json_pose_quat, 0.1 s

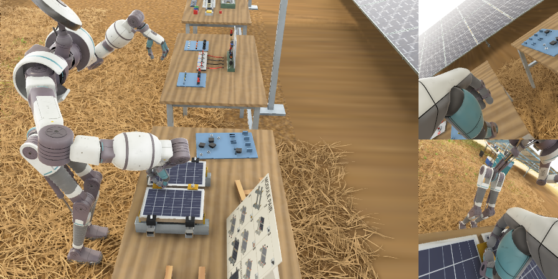R 577 -458 117, 0 -1 -100, -73 69 -1, 1, tips 25 42 134, 28 73 135, 9 56 79. L 445 524 290, 1 0 -100, -100 0 -1, 40, tips 21 -28 153, 33 -89 155, 9 -88 155. Base. Camera 807 -1739 1232, -1 83 -56, 100 3 2
{"right": {"position": [0.577, -0.458, 0.117], "rotation": [0.001, 0.397, -0.918, 0.007], "gripper": 0.001, "thumb": [0.025, 0.042, 0.134], "index": [0.028, 0.073, 0.135], "middle": [0.009, 0.056, 0.079]}, "left": {"position": [0.445, 0.524, 0.290], "rotation": [0.003, -0.706, 0.708, 0.000], "gripper": 0.040, "thumb": [0.021, -0.028, 0.153], "index": [0.033, -0.089, 0.155], "middle": [0.009, -0.088, 0.155]}, "base": [0.000, 0.000, 0.000]}

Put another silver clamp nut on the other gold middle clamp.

{"right": {"rotation": [-0.002, 0.167, -0.986, 0.003], "gripper": 0.000, "thumb": [0.027, 0.053, 0.129], "index": [0.029, 0.063, 0.130]}, "left": {"rotation": [0.004, -0.706, 0.708, 0.001]}}
